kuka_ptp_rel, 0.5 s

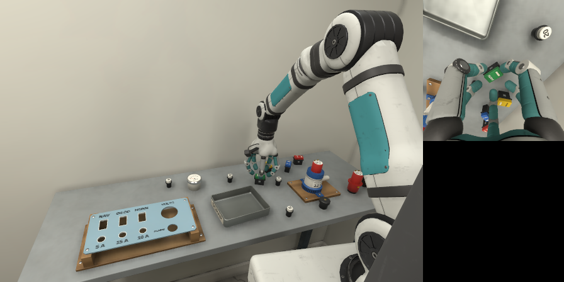R joints -3 32 101 0 47 23, 602 26 62, 0 0 -100, 94 -34 0, 50, tips 0 -33 147, 31 -10 147, 19 26 147, -20 27 147, -31 -10 147. Torso joints 665. Base. Camera -136 349 590, 88 -15 -46, -15 -99 2

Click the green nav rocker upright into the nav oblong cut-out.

PTP_REL {A1 0.03, A2 1.75, A3 -0.05, A4 -0.07, A5 -1.63, A6 0.51}
GRIP(50.5)
